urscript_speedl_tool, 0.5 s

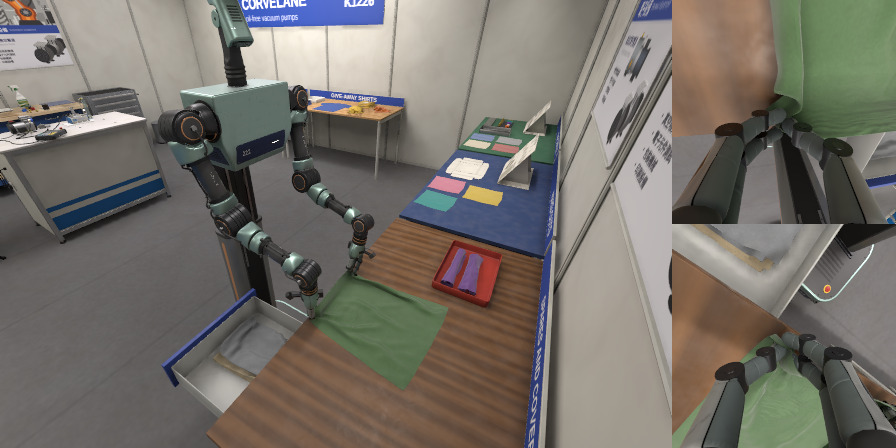R -102 881 753, -1 99 17, -11 -17 98, 0, tips 0 -6 145, 12 6 146, -12 5 146. L 55 881 980, -19 98 -8, -55 -17 -81, 0, tips 0 7 146, 12 -6 146, -12 -8 147. Base. Camera 1716, -1 55 84, 100 2 0

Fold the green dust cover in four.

speedl(in_tool([0.000, 0.000, 0.000, 0.00, 0.00, 0.00]), a=5) # right
rq_move(171) # right
set_thumb([0.000, -0.059, 0.012]) # right
set_index([0.000, 0.052, 0.008]) # right
set_middle([0.000, 0.050, 0.007]) # right
speedl(in_tool([0.000, 0.000, 0.000, 0.00, 0.00, 0.00]), a=5) # left
rq_move(172) # left
set_thumb([0.000, 0.061, 0.009]) # left
set_index([0.000, -0.048, 0.007]) # left
set_middle([0.000, -0.050, 0.005]) # left
set_base([0.000, 0.000, 0.000])
